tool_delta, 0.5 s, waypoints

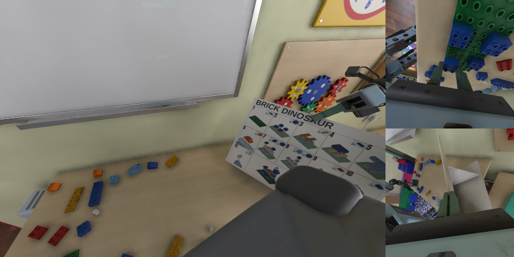R 400 243 339, -72 68 10, 56 49 67, 3. L -389 515 -38, 48 85 22, -43 0 90, 30. Base. Camera 563, 0 65 76, 100 0 0

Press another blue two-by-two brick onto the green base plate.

R500500499500500500497 L509501513500500500470 B500500500
